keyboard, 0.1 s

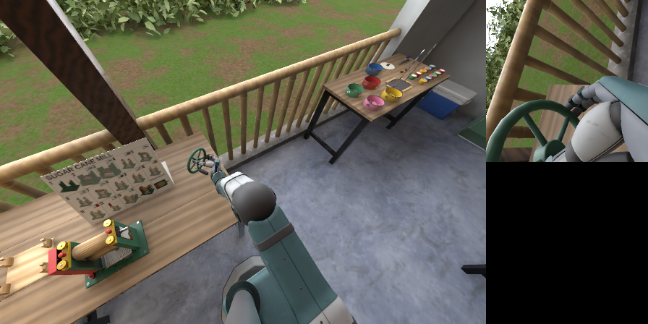R -212 721 483, -89 5 46, 40 56 72, 79, tips 14 -3 125, 21 91 125, 4 92 125. Base. Head 60 57. Camera 1628, 0 84 54, 100 0 0

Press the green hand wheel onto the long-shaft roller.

> x14 B 25 1 3.2
